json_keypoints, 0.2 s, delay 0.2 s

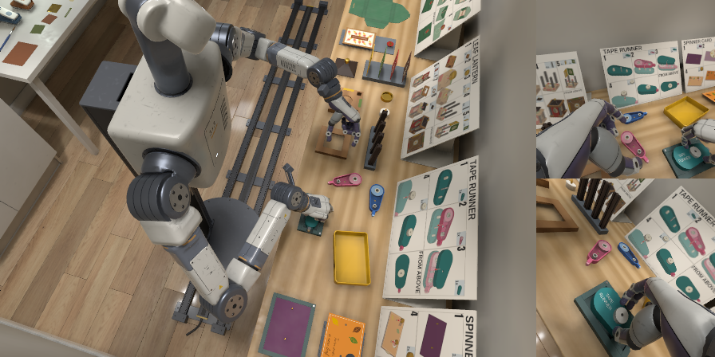R 410 -14 850, -1 1 -100, 96 30 0, 36, tips 15 21 125, 24 72 125, 6 72 125, -10 40 65, -22 39 59. L 457 187 999, -1 -56 -83, -100 7 -3, 43, tips 15 -7 124, 15 -86 126, 6 -44 75, -10 -40 66, -21 -39 60. Base. Camera 344 -465 1942, -9 44 -89, 98 19 0
{"right": {"points": [410.7, -15.1, 970.3, 383.2, -22.5, 850.4, 436.8, -5.9, 850.2], "thumb": [14.7, 20.9, 124.7], "index": [23.8, 71.9, 124.9], "middle": [5.8, 72.1, 124.8], "ring": [-9.9, 39.9, 65.5], "little": [-21.7, 39.1, 59.1]}, "left": {"points": [458.4, 254.2, 1098.3, 425.4, 188.9, 998.2, 488.0, 184.5, 1000.1], "thumb": [15.3, -7.0, 124.3], "index": [15.3, -86.1, 125.6], "middle": [6.1, -43.5, 74.6], "ring": [-9.6, -40.0, 65.9], "little": [-21.2, -38.8, 59.9]}, "base": [0.0, 0.0, 0.000]}

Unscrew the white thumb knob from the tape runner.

{"right": {"points": [409.4, -13.7, 971.4, 383.5, -5.0, 851.3, 436.1, -24.0, 851.6], "thumb": [14.7, 20.9, 124.8], "index": [23.8, 71.2, 124.9], "middle": [5.8, 71.4, 124.8], "ring": [-9.9, 39.6, 65.0], "little": [-21.3, 39.5, 58.8]}, "left": {"points": [458.8, 254.5, 1098.1, 425.8, 189.1, 998.0, 488.4, 184.7, 999.9], "thumb": [15.3, -7.1, 124.3], "index": [15.5, -86.5, 124.9], "middle": [6.1, -44.2, 74.2], "ring": [-9.5, -40.1, 66.2], "little": [-21.0, -38.8, 60.0]}, "base": [0.0, 0.1, 0.000]}
